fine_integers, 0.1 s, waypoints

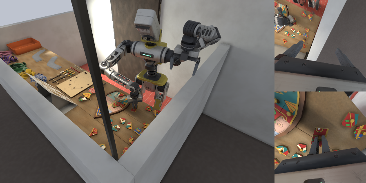R 365 31 79, 0 1 -100, -64 77 0, 11. L 377 339 539, 0 0 -100, 0 100 0, 110. Base. Camera 1062 454 960, -65 -37 -66, -49 87 -1
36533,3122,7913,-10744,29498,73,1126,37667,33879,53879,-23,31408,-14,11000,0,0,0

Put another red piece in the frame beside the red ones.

38231,-2613,8081,-6516,30717,-71,29,37770,33809,53858,-26,31410,-5,11000,18,-3,0
